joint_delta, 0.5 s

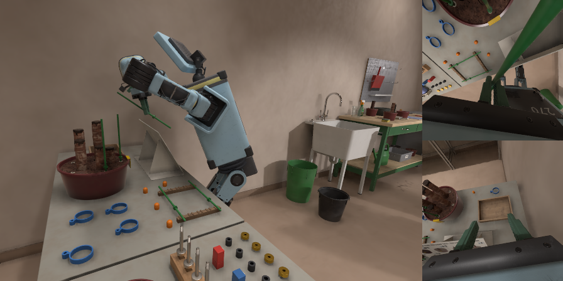R joints 103 49 -40 101 82 -94 11, 563 -262 1205, 52 37 -77, 57 -82 0, 64. L joints 143 44 -96 118 -50 99 -115, 336 181 1133, -26 4 -97, -18 -98 1, 7. Torso joints 440. Base. Camera 22 1317 1301, -1 -97 -25, -100 0 4

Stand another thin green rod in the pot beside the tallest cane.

R500500500499500500500500 L526464501449461465613493
